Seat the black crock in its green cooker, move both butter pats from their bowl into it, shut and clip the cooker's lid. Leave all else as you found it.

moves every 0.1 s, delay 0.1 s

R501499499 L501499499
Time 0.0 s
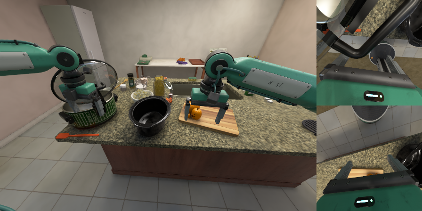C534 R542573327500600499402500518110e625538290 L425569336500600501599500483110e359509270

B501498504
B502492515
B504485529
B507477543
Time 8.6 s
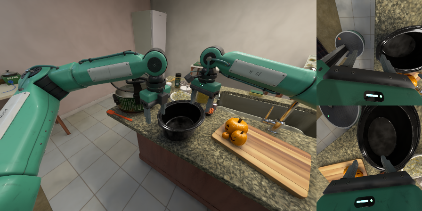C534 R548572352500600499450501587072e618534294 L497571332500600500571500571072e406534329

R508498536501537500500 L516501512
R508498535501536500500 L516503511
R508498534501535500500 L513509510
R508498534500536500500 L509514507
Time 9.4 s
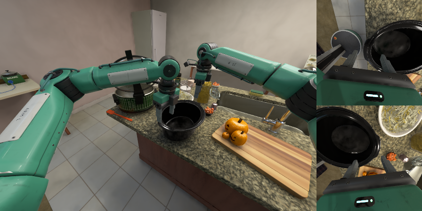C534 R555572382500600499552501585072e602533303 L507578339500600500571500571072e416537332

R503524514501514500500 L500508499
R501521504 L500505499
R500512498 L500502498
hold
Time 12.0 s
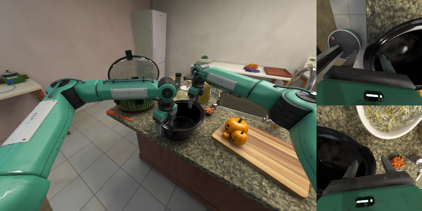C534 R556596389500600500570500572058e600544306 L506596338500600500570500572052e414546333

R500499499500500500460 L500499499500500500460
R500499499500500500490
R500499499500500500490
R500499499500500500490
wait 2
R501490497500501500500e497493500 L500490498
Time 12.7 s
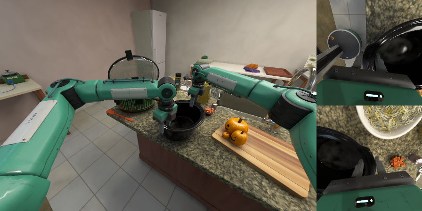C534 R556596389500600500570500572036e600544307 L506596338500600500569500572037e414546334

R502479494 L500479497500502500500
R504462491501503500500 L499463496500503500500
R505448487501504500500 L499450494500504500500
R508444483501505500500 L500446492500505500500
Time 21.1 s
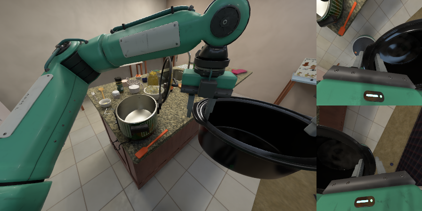C534 R596550288500600500597500474036e659534233 L527550307501600499597499474037e440517327

B487575447
B487574446
B487572448
B487572448
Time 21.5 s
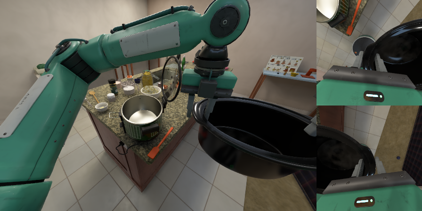C534 R596550289500600500597500474036e660534233 L527550307501600499597499474037e441517327

B487571449
B487569450
B488566452
B489562455
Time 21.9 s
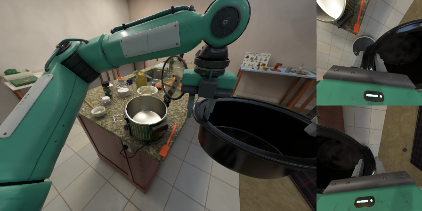C534 R596550288500600500597500474036e659534233 L528550307501600499597499474037e441517327

B489559457
B490554460
B490551463
B491546466
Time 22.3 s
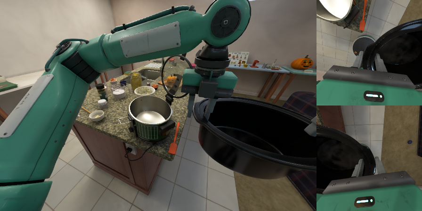C534 R596550288500600500597500474036e656534230 L528550307501600499597499474037e439517328

B492540471
B493535475
B494530479
B495524482
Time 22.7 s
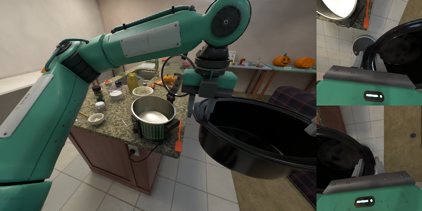C534 R596550288500600500597500474036e658534231 L528550307501600499597499474037e440517327

B496518487
B497512491
hold
hold
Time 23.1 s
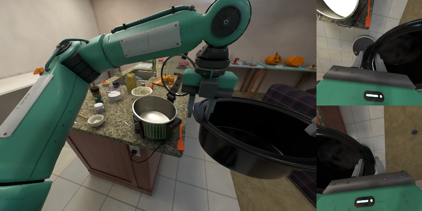C534 R596550288500600500597500474036e657534230 L528550307501600499597499474037e440517327

hold
hold
hold
hold
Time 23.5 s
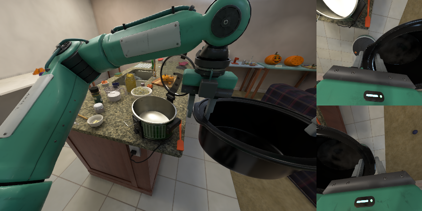C534 R596550288500600500597500474036e655534230 L527550307501600499597499474037e439517327

hold
hold
hold
R490495500500502500500 L491496505500502500500e491496498
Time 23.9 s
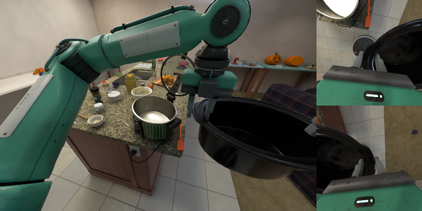C534 R596550288500600500597500474036e656534230 L527550307501600499597499474037e439517327

R479495502500504500500 L483496513500505500500e480493496
R467495506500507499500 L472495522501507500500e473499499
R458495508499509499500 L466495528501509501500e468499498
R453495509499511499500 L463495533501510501500e465498495
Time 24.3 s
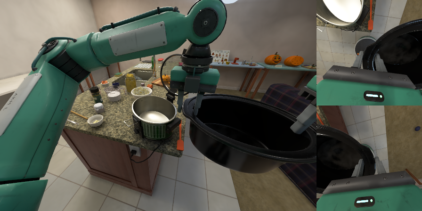C534 R584550291500600501594501465036e652527237 L518550316501600499593499464037e427516327

R451495509499512499500 L462495534501511501500e466504496
R450495509499512500500 L462495534501511501500e467504495
R449495510499512500500 L463495535501511501500e468501493
R449495512500511500500 L464495537501511500500e471502493
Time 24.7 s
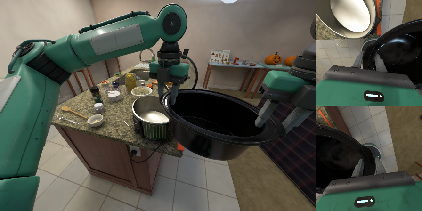C534 R566549294499600500587501452036e645518247 L505549329500600499587499451037e416517325

R450495516500511499500 L465495539502511500500e474499491
R452495520499510500500 L467496541502510501500e480500493
R455495523499509500500 L470496542501510501500e487505498
R460496527499509500500 L474497544501508501500e493502498
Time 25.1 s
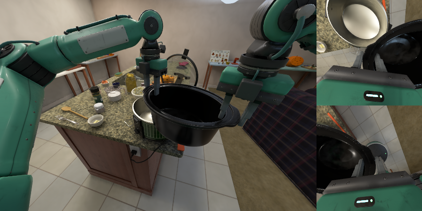C534 R544549304500600500577500437036e628505265 L489549349501600498577499436036e404519322

R464496530499508500500 L477497545502507501500e497497497
R466496533500507500500 L479496547502507501500e502499500
R467496533500507500500 L480496547502507500500e506504504
R467497533499507500500 L481497546502506500500e510507507
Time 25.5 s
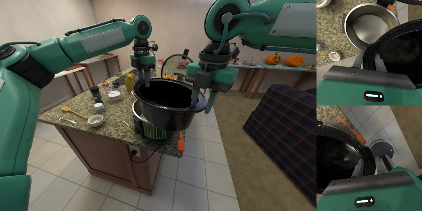C534 R529549318500600500570500428036e612500277 L480549369501600498569498428036e404520322

R467496533499507501500 L481497546502506501500e513507507
R468497532499507501500 L482497544503506501500e516505508
R471498530500506500500 L484498542503506501500e519505508
R479500524500505500500 L489501533503504501500e518504507
